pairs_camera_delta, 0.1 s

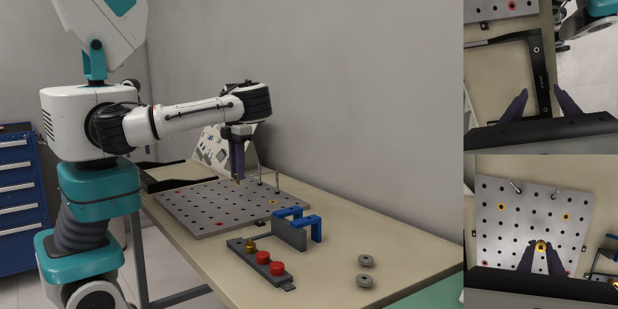R 19 65 1262, 4 97 23, 48 19 -86, 27. L -373 -8 1561, 5 97 24, -86 16 -48, 69. Base. Camera 1337, -5 -97 -24

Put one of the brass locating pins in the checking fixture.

R: position x=+2 y=-12 z=+53 rotation rx=+0.6 ry=+0.0 rz=-0.4 grip=-10 | L: position x=+0 y=+0 z=+0 rotation rx=-0.1 ry=+0.0 rz=+0.0 | base forward=+0 left=+0 turn_left=+0.0
